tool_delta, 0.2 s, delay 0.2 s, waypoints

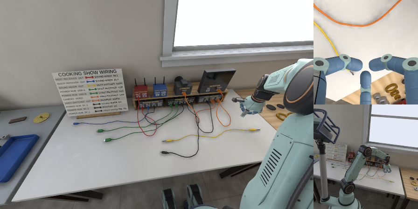R 548 498 423, 23 96 17, 74 -29 61, 13, tips 0 -14 132, 12 7 132, -13 7 133. Base. Head -8 45. Camera 596, 0 71 71, 100 0 0

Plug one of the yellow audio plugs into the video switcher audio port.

R449494524495489531501t500499500i500500500m500500500 B500500500 E500500
